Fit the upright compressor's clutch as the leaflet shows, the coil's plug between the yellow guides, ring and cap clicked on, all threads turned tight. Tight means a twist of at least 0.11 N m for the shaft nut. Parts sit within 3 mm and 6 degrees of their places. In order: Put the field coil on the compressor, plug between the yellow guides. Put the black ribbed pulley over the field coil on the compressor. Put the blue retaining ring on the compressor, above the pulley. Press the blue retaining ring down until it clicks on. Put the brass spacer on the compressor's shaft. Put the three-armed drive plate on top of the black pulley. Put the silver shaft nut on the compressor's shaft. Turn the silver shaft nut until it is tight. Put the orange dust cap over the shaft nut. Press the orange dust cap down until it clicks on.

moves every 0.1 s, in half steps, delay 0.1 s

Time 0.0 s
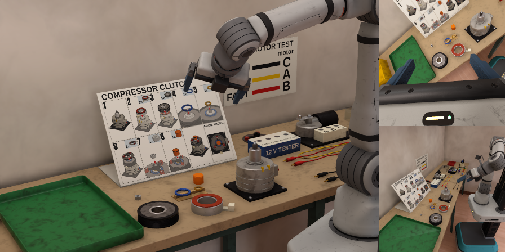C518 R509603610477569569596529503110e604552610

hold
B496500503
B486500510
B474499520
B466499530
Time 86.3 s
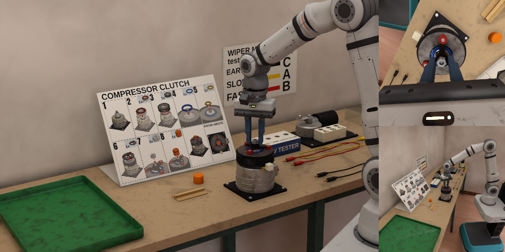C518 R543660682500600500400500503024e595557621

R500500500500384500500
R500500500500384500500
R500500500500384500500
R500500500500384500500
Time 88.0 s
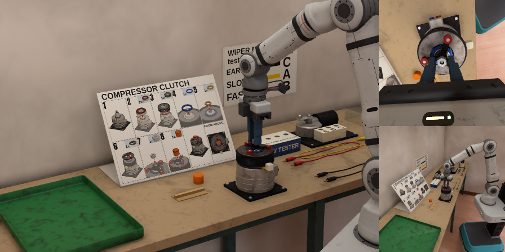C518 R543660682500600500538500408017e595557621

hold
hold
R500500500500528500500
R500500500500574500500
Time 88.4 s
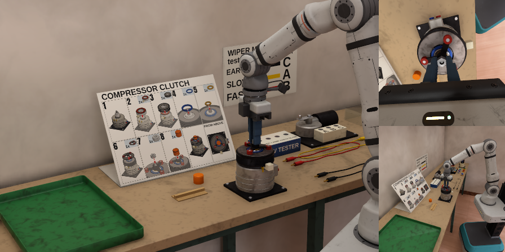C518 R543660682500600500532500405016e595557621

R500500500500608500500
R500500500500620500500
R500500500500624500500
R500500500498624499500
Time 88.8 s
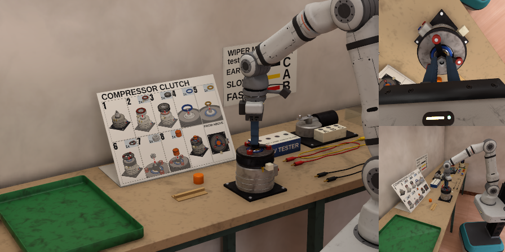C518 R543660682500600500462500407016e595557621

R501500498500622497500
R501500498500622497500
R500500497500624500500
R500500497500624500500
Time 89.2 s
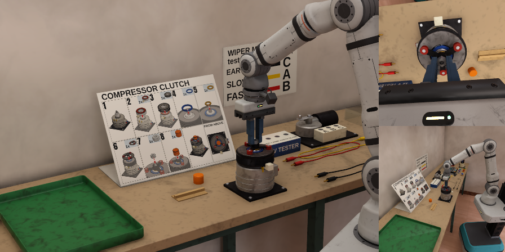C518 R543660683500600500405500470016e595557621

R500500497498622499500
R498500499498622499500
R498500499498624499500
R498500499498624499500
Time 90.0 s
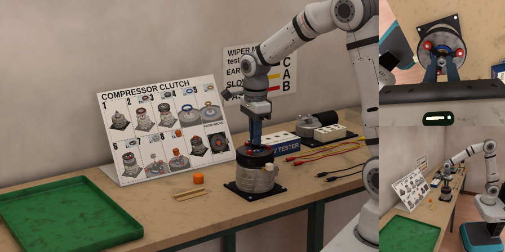C518 R543660682500600500487500599016e595557621

R497500500500516500500
hold
hold
R497500500500522500500
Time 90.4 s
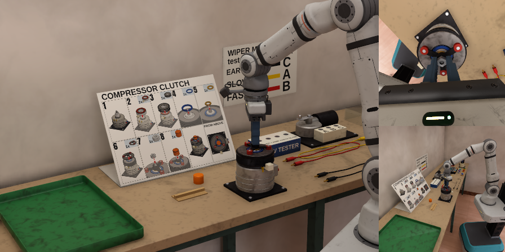C518 R543660682500600500500500600016e595557621

R497500500500536500500
R497500500500530500500
hold
hold
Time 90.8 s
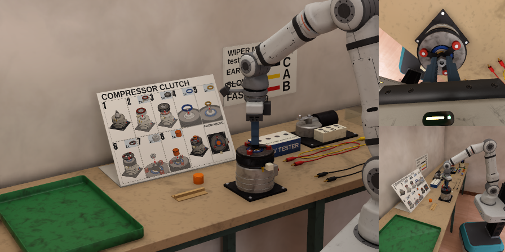C518 R543661682500600500516500599017e595557621

hold
R498500499500502500529
hold
hold
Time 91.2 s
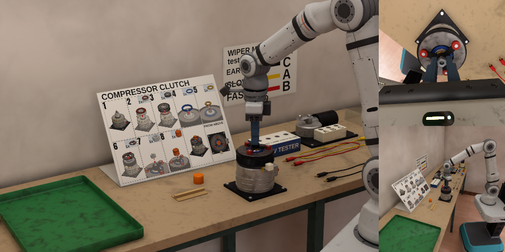C518 R543661682500600500517500599030e595557621

hold
hold
hold
hold
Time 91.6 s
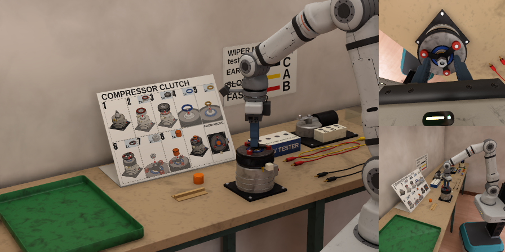C518 R543661682500600500517500598046e595557621

hold
R500494500500502503500
R499484502
R494472501500506510500
R488464498498512522500
R477460496498520537500
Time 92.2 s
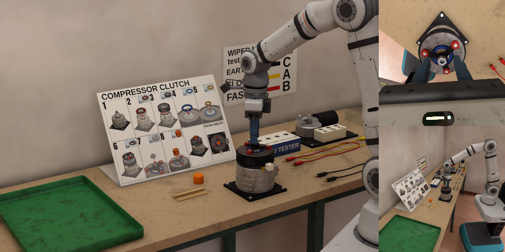C518 R542656682492600500522502598046e598555619

R460460498499530551500
R443464502500540560500
R434468508500546565500
R429474514503550562500
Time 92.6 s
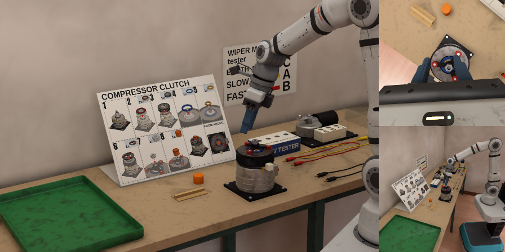C518 R531648682454589507543516589046e605553612

R427484520505554554500
R428502521508554538500
R431524523516550518500
R443532518517538504500
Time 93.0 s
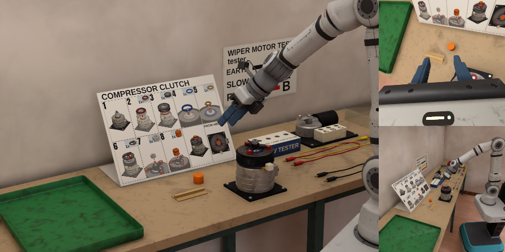C518 R518647686438573529564527572046e603553611

R461528509515524497500
R472516505513514497500
R478512505509512495500
R479516503509510492500
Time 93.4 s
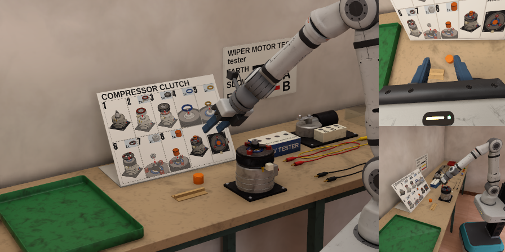C518 R510653689446569548577518561046e596555614

R481516505509510492500
R479516503509512492500
R474526510510524490500
R466542513509542486500
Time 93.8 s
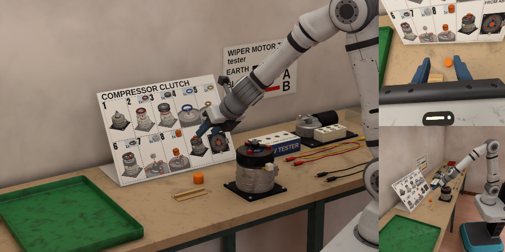C518 R506657690456569558584509553046e589557616

R471562507501552486500
R484574497492552485500
R498576493488542490500
R499576494489530494500
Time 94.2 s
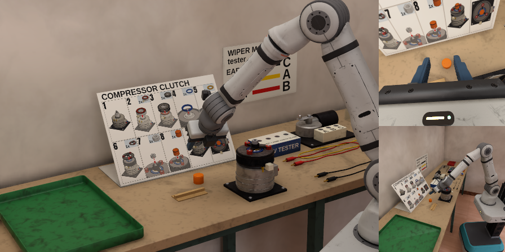C518 R502669691483573566597501524046e570565621

R501564498495518496500
R500548503
R500528503
R500514503
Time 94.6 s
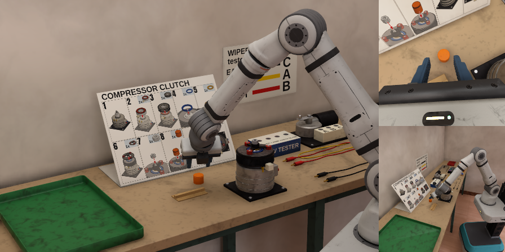C518 R502681691492575565599500513046e563571624

hold
hold
hold
hold
R501506506
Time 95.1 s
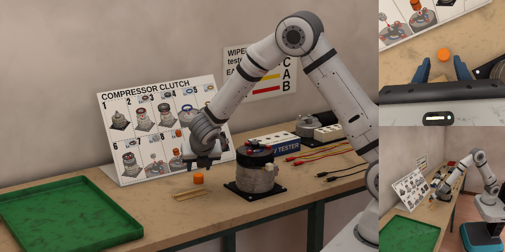C518 R501682691491575565599500513046e563571624

R501516514
R502528523
R502534525
R500532526
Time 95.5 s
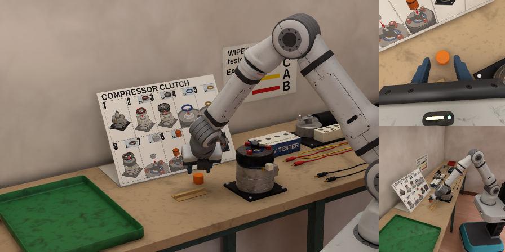C518 R502688696492576565599500513046e560574627

R498528522499498502500
R497522516
R500518510500500500500
R501512506
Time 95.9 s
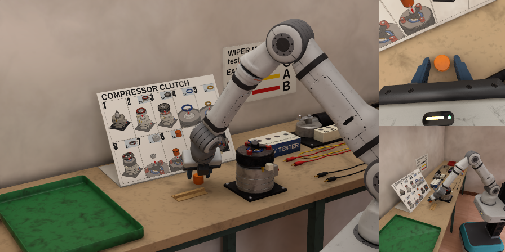C518 R501692699491576565599500514046e558577631

R500506503
hold
hold
R500500500500500500460
R500500500500500500460
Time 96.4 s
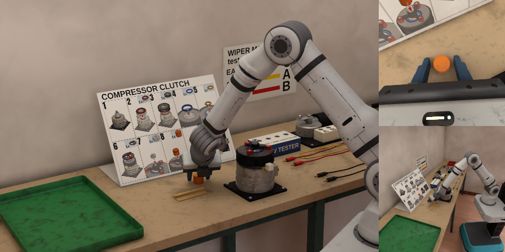C518 R501693699491576565599500514045e557578631

R500500500500500500460
R500500500500500500464
hold
hold
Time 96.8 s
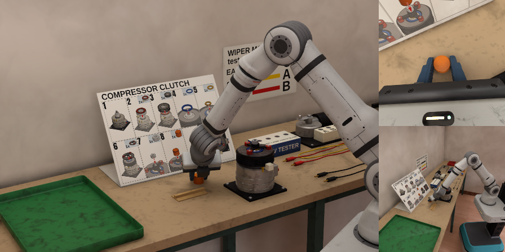C518 R501693699491576565599500514031e557578631

R500498500
R500494500
R500486500
R500472500
R500458500
R499440502
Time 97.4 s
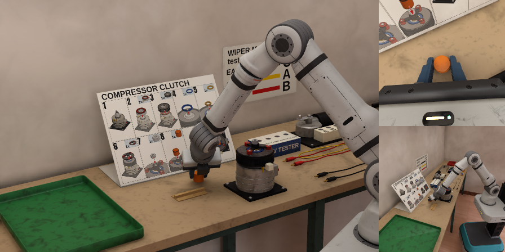C518 R501688699491576565599500514031e560575630

R502426501
R510414498
R521408494500498500500
R539408488500494500500
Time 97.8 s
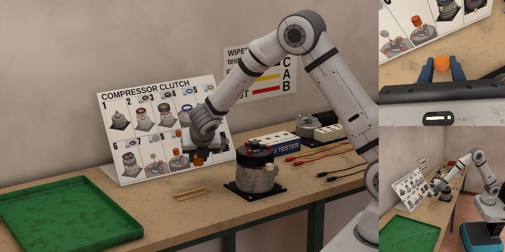C518 R503671699490576565599500514031e569567624

R557412482500494500500
R577422473500492500500
R589434467500492500500
R602450465500492500500
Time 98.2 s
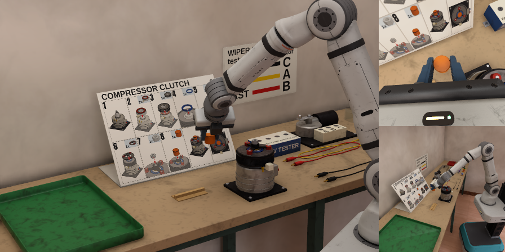C518 R518655693486576564598501520031e588557615

R605464465498492499500
R596484465498492499500
R582500470500494500500
R558512478501496498500
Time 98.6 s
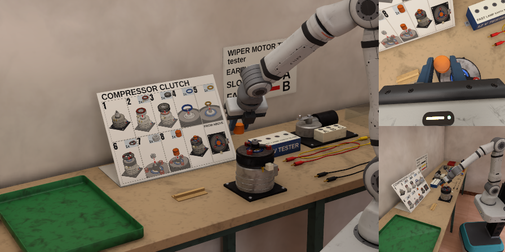C518 R538651686483576563597501526031e607552604

R537512487500496497500
R518510494498498499500
hold
R500502500
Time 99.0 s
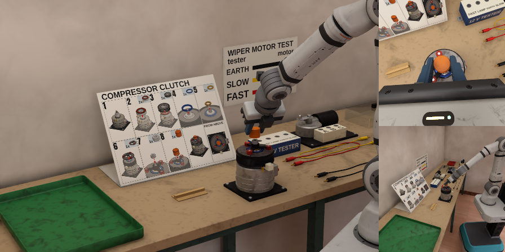C518 R543653684482576563596500527031e610552602

hold
hold
hold
R500504500
R500508500
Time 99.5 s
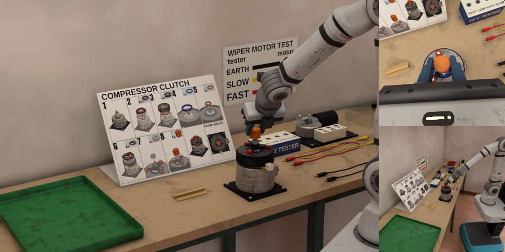C518 R543653684482576563596500527031e610552602

R500516500
R500520500
R500524500
R500520500
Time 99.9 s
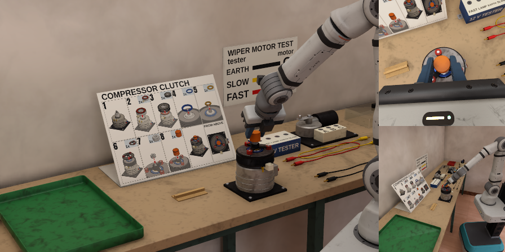C518 R543656684482576563596500527031e607552604

R500514500
R500508500
R500504500
hold
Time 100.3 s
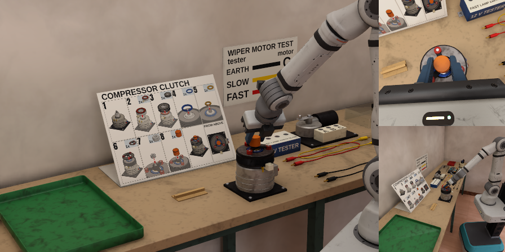C518 R543659684482576563596500527031e606552605

hold
R500500500502500501510
R500500500502500501506
hold
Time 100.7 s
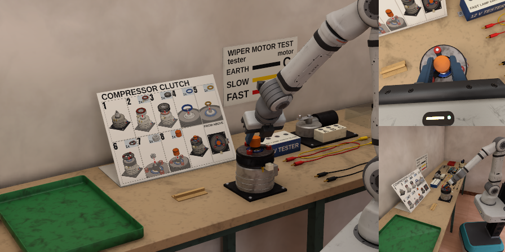C518 R543659684482576563596500527031e606552605

hold
R500498500
R500492500
R500484500
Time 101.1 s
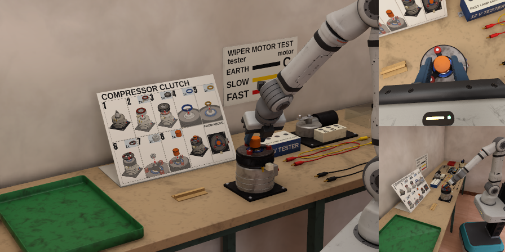C518 R543659684482575563596500527037e606552604

R501478498
R500478500
R500484500
R500492500
